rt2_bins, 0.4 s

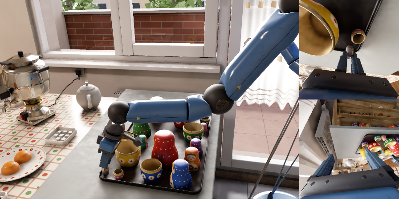R 408 -224 230, 47 39 -79, -64 77 0, 94. L 543 607 58, 31 14 -94, -41 91 0, 17. Base. Camera -122 1113 676, 59 -69 -42, -77 -63 -5

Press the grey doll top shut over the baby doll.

0 128 128 128 128 128 128 0 128 128 123 128 128 128 254 128 128 128
